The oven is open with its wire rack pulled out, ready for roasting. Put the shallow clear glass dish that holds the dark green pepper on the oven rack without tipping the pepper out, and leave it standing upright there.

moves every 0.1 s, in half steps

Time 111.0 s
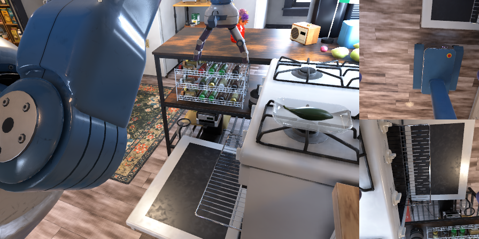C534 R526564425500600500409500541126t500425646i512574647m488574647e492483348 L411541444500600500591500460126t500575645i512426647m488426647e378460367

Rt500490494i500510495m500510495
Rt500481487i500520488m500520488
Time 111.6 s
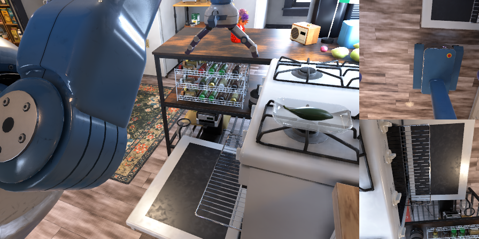C534 R526564425500600500409500541126t500399626i512601629m488601629e492483348 L411541444500600500591500460126t500575645i512426647m488426647e378460368

hold
R501498494t500501501i500499500m500499500
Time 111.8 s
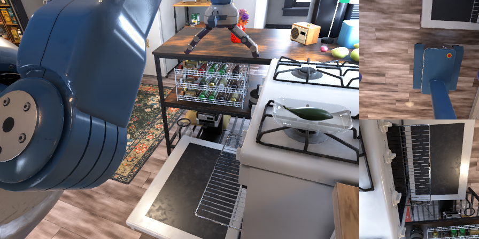C534 R526564425500600500409500541126t500399626i512602629m488602629e492483348 L412541444500600500591500460126t500575645i512426647m488426647e378460368

R513500486501508498500t500505504i500495503m500495503
R529500476502518496500t500505505i500494504m500494504
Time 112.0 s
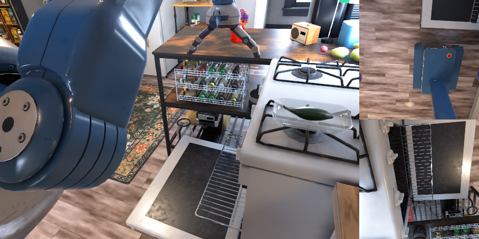C534 R528564424501600500410501545126t500401628i512598631m488598631e493483348 L411541444500600500591500460126t500575645i512426647m488426647e378460367

R552502465503534493500t500504504i500494503m500494503
R572504457504548491500t500504504i500495503m500495503
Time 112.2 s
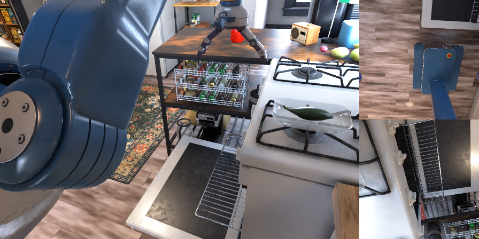C534 R535565420503600501418502557126t500404630i512595633m488595633e496482345 L411541444500600500591500460126t500575645i512426647m488426647e378460367

R575504454504554491500t500501501i500499501m500499501
R570502456503554490500t500508505i500494504m500494504
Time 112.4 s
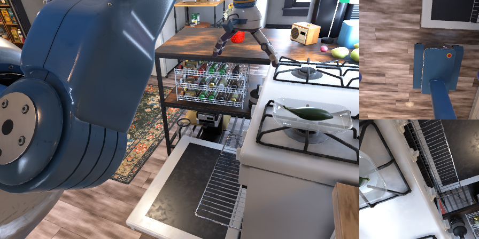C534 R543565416506600502432503573126t500405632i512594634m488594634e500481342 L412541444500600500591500460126t500575645i512426647m488426647e378460368

R564502460503554488500t500503502i500497502m500497502
R561504461503556488500t500508505i500493504m500493504
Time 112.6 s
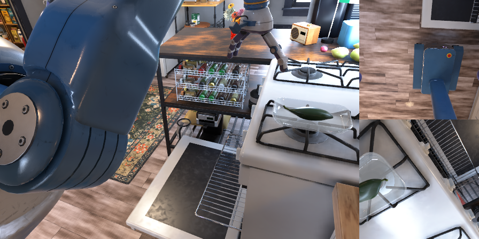C534 R551566412510599501448504586126t500409634i512590636m488590636e504481340 L412541444500600500591500460126t500575645i512426647m488426647e378460368

R558502461503556488500t500498499i500501498m500501498
R561502461503556488500i500502498m500502498
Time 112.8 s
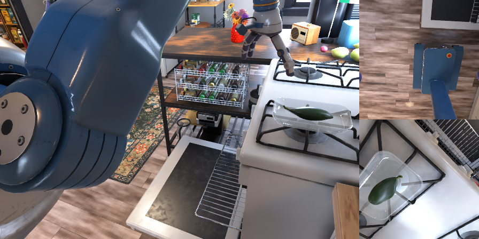C534 R557566409514599500468505595126t500410635i512589636m488589636e507482338 L411541444500600500591500460126t500575645i512426647m488426647e378460368

R561502461503556488500
R561506461503556488500
